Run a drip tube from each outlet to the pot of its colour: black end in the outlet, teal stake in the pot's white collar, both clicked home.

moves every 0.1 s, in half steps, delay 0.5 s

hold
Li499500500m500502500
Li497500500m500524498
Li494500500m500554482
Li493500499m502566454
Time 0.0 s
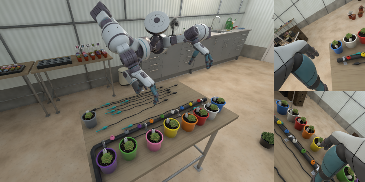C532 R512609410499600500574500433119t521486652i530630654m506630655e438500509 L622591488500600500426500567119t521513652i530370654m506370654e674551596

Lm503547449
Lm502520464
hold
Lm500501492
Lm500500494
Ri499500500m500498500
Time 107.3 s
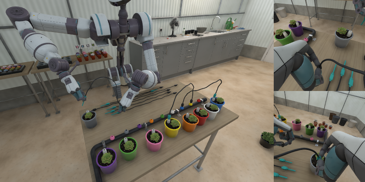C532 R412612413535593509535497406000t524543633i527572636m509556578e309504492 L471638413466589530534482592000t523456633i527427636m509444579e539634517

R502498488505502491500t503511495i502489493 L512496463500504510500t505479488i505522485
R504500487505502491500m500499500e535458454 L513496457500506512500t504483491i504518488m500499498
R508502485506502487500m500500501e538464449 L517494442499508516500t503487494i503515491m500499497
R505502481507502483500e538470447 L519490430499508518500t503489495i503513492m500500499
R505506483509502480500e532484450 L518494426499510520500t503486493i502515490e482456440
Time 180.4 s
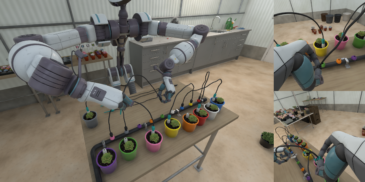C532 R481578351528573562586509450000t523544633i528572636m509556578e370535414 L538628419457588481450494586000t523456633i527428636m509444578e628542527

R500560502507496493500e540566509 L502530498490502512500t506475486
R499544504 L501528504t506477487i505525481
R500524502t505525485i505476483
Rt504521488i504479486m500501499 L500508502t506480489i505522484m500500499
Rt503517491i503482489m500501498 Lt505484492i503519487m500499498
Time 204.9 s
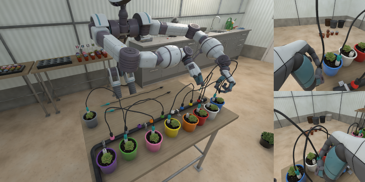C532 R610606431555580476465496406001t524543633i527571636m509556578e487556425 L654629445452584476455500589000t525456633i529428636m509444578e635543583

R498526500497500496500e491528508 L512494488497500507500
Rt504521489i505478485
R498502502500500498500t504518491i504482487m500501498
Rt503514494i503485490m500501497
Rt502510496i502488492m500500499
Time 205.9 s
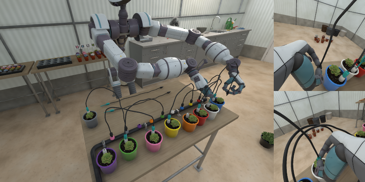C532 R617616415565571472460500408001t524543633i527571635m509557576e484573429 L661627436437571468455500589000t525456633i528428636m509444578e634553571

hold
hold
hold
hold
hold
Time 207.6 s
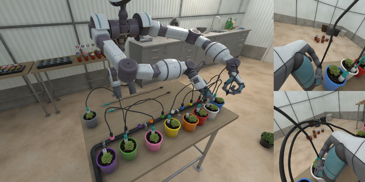C532 R617619414565569470460497408001t525542633i527571635m509556578e483574429 L661626436437571468455500589000t525456633i528428636m509444578e634553571

hold
Rt501512495i503487492
R500502500t501515493i503485490
Rt502518492i504482488
Rt502520491i502480486
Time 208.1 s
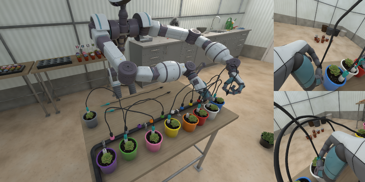C532 R617622414565570470460497408001t525542633i527571635m509556578e483579431 L661626436437571468455500589000t525456633i528428636m509444578e634553571

Rt503522489i501478484
Rt505525487i504476482
hold
hold
R500510500
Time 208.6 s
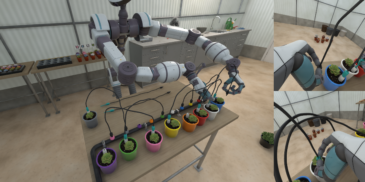C532 R617622414565569470460497408000t524543633i530571635m509556578e482580431 L661626436437571468455500589000t525456633i528428636m509444578e634553571

R500518500
R500524500
R500524500
R500526500
R500534500
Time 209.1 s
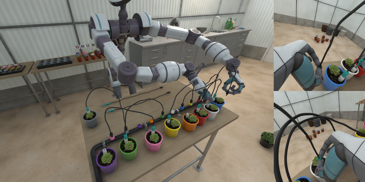C532 R617622414565569470460497408000t523543633i528571635m509556578e482580431 L661626436437571468455500589000t525456633i528428636m509444578e634553571

R502540500t504525485i504476484
R504540499e501510508
R504534499e503506508 Le498508502
R504532499e503508508
hold
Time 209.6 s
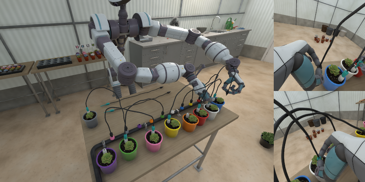C532 R617625414566569469460497408000t524543633i528571635m509556578e482581432 L660626436437571468455500589000t525456633i528428636m509444578e634553571

hold
R506514497
R504508497
hold
hold
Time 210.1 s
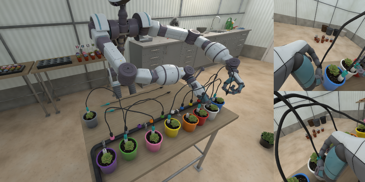C532 R617629414566569470460497408000t524543632i528571635m509556578e482583433 L660626436437571468455500589000t525456633i528428636m509444578e634554572

hold
R504504499t502513494i502486492 Lt504488495
R504502499t501500500i500499500
R504500497t500499500i500501500
R502500498t500499500
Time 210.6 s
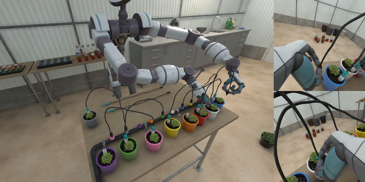C532 R617630414565569470460497408000t524543632i528572636m509556578e482583434 L660626436437571468455500589000t525456633i528428636m509444578e634554572

Rt500499500i500501500
Rt500499500i500501500
Rt500495500i499505500m500500501
Rt500491501i498510499m500499507
Rt500493501i498507499m500498509
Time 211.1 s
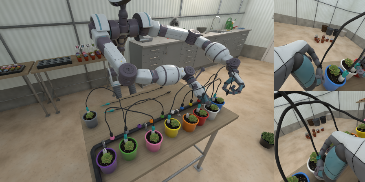C532 R617630414565570470460497408002t524542632i528573636m509556578e483583434 L661626436437571468455500589000t526456634i528428636m509444578e634554572

Rt500498501m500498509
Rm500500507
R498500502i500499500m500501505
L500502500
R498502500
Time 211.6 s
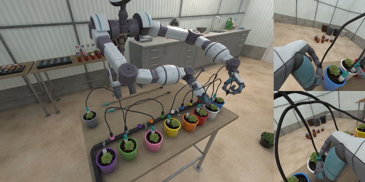C532 R617630414565569470460497408012t524535632i526580635m509555583e483583434 L661626436437571468455500589000t526456634i528428636m509444578e634554572

Rm500500501
hold
hold
hold
hold
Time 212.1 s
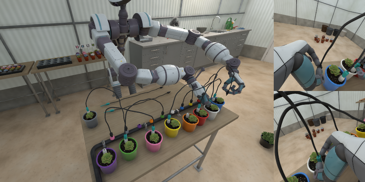C532 R617630414565569470460497408012t524535633i526581635m509554592e482583434 L661626436437571468455500589000t526456634i528428636m509444578e634554572

R494486503t500501500i500499500
R489470506t501504499i501496499m500500498e494486487
R486446513500504500500t500501500i500499500m499500500e495478485
R483432521500506500500m500500501e502476489
R486428539500508500500e512480496
R491434556e519482503
R487448577e517492507
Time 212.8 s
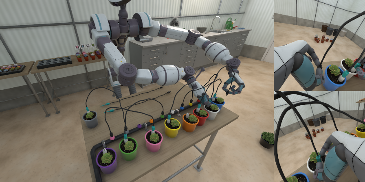C532 R617629414565570470460497408012t524535633i526581635m509554593e482583433 L661627436437571468455500589000t526456634i528428636m509444578e634554572

R476454589500496502500e509496505
R459462592500490502500e489500494
R441464585500484500500e470502481
R422466568500484500500e452502470
R409470552500484502500e441502463 L496500503
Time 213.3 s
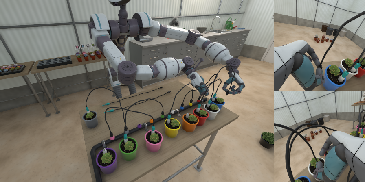C532 R613614421564569467456497410010t524536633i526580635m509554593e483578431 L660627436437571468455500589000t526456634i528428636m509444578e634554572

R408480532e437502466 L489494520500498500500
R414490519e440504472 L477488542500496500500
R419490516e450506478 L454480565500486500500
R425486523e459506483 L434478578500476500500
R436478539500498500500e478504491 L413478575500472500500t502487494i501514492
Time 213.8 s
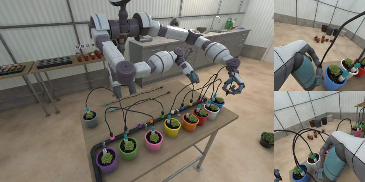C532 R602603443567569472464497407010t524536633i526580635m509554593e478578428 L661627436437571468455500589000t526456634i528428636m509444578e634554572

R451474549500496500500e497486492 L407480564500474500500t502484492i502516490
R467484534502494502500e498482490 L424488541498482500500t503481490i504518489
R478496512502494502500e486486488 L451492522498488502500t503478488i505520487
R483506497500492502500 L467500512500492502500t503476486i505522485
R485504494500492502500 L471496509500494502500t502479489i504519488
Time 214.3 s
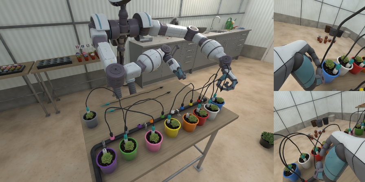C532 R581598449568569475469497405010t524536633i526580635m509554593e465579421 L653624447440571463447500585000t526456634i528428636m509444578e634546589

R481504497500492502500 L470496513502494502500t502483491i504516490m500500498
R480504499500492500500 L468496516502494502500t501487494i502513493
R482504499500492500500 L468494514500494500500t501489494m500500499
R483506495502492500500 L469498511500494500500i497513492m500500501
R485506492502492500500 L468498505500494500500i502512493
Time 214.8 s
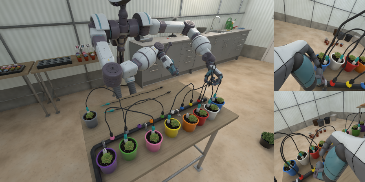C532 R572595456569569479473497404010t524536633i526580635m509554593e461576419 L637620457447571453434501575000t527456634i527428635m509444578e631537606

R484506490500492500500e467490485 L468500503500492500500
R484506490500492500500 L468496503500492500500
R484506490500494500500 L468498505500492500500
R485506492500492502500 L470498505500492500500
R485506492500492500500 L470498505500492500500
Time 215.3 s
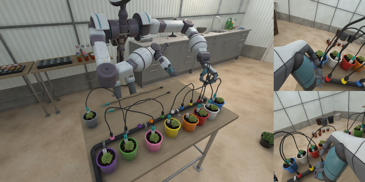C532 R568596456570570484480498402010t524536633i526580635m509554593e454576416 L629619461450571450430500571000t526457634i527428635m509444577e629535610

R482508489502492500500 L466498504500492500500
R468516481502486500500e432488483 L439500498500486500500
R455522473500480500500e399478478 L414500492500478500500
R440532472500474500500e375478481 L391502482500474500500t502486493i502514492m500501501
R433538473502474500500e362480489 L386500473500472500500t502483491i503516490
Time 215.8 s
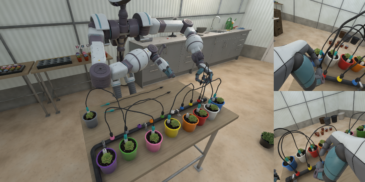C532 R564598454571570489487497401010t524536633i526580635m509554593e445574413 L622619462453571447425500566000t526456633i527428635m509444577e628535613

R429546477502474502500e362484497 L382508463500472500500t503480490i504518489
R432544479502476500500e367480504 L387506454500470500500t503477488i505521487
R433548487502476500500 L390512450500470500500t504475485i505523484
R431550489502478500500 L391514445502470500500t504473484i506524483
R434548493502480502500 L397514440502472500500e492600333
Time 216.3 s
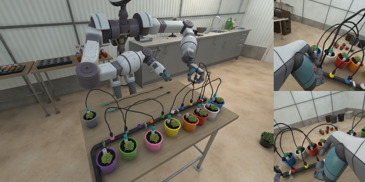C532 R555602449571570499501497400010t524536633i526580635m509554593e426571410 L606618461462571441416500555000t526457633i527428635m509444578e629537610

R436548495502482500500e405484524 L402516435502472500500e472612334
R439548496502482500500 L417520427502470500500e451620340
R439548496502482500500 L427526417502468500500e435616343
R437550498502484500500 L446532406502468500500e425606354
R435550499502484500500 L470536395502470498500e414610389
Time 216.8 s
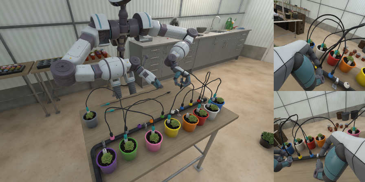C532 R538614446570570514521498402010t524536633i526580635m509554593e394568412 L578620450478570432405500531000t526456634i527428635m509445578e633556582

R437550498500484500500 L492542402502474500500e414604423
R445542497500486500500 L503544420500478500500e421592450
R451536500502490502500 L504544449500484500500e433578477
R457524499502494502500 L502544475500490498500e445566501
R469514499 L501536494e464546514
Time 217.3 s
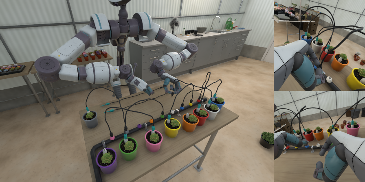C532 R522626446566570525536499407010t524536633i526580635m509554593e372564419 L559625431496570429400500506000t526456634i527428635m509445578e621582544

R484506501 Le482524513
R496504501500500500500 Lt503475485i506524484
Lt502478488i505521487m500499499
Lt501482490i504517489m500499497
R500500500 Lt501486493i503514492
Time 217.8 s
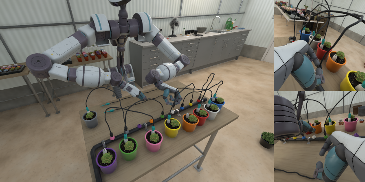C532 R508636447563571532545500411010t524536633i526580635m509554593e357561426 L559635414508571430401500489000t526456634i527428635m509445578e603604533

Lt501488494i503512493m500500499
L500500500m500500501
R500498500
hold
Lm500500502
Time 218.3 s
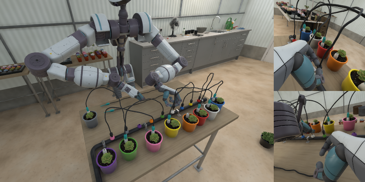C532 R506637447563571532546500411010t524536633i526580635m509554593e355561427 L559637414508570429401500488000t526456634i527428635m509444577e600607535

hold
hold
L500502500502500500500
L498506500504500501500
L496508501506500501500
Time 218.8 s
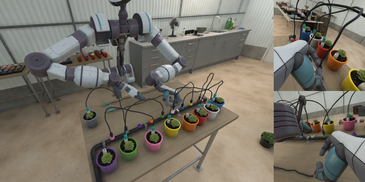C532 R506637447563571532545500411010t524536633i526580635m509554593e355561427 L559637414508570429401500488000t526456633i529428635m509444577e600607535

L496510501
L498512500
L500512502
L500508502
L500508500
L500508500t501485493i501515492
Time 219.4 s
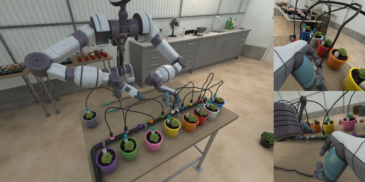C532 R506637447563571532545500411010t524536633i526580635m509554593e355561427 L558639414508572432401500488000t526456633i529428635m509444579e600607534

L500508500t502483491i502517490
Lt502480489i503519488
Lt503477487i505522486
Lt503475485i505524484
Lt503474484i505525483
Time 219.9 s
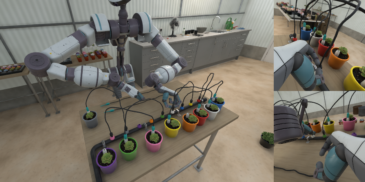C532 R506636447563571532545500411010t524536633i526580635m509554593e355561427 L558640415508572431401500488000t526456633i529428635m509444579e599608535

L498506500
L498510498
L498514498
L498518498
L497520496
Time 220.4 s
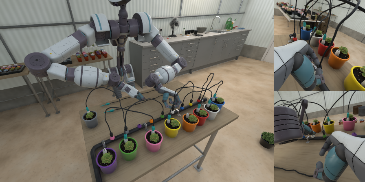C532 R506637447563571532545500411010t524536633i526580635m509554593e355561427 L558641415508572432401500488000t526456634i527428635m509444579e599608535

L497522496
L497520496502500502500
Le500500498
L498508498
L498502498
